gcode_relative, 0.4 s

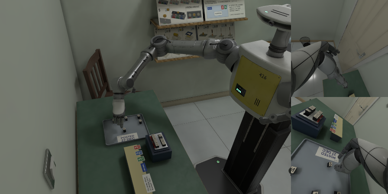R 670 -319 78, 1 -1 -100, 39 92 0, 13, tips 15 30 134, 16 72 136, 7 47 80, -11 44 72. L 501 378 584, 68 -32 -66, -19 -94 27, 104, tips 9 10 133, 25 -112 135, 6 -113 135, -11 -113 131. Base. Camera 888 542 939, -31 -73 -61, -92 39 0

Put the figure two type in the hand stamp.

T1 G91 G1 X2.5 Y-0.7 Z-7.4 A0.3 B0.2 C18.5 S13.3
T2 G91 G1 X0.4 Y-0.2 Z-0.1
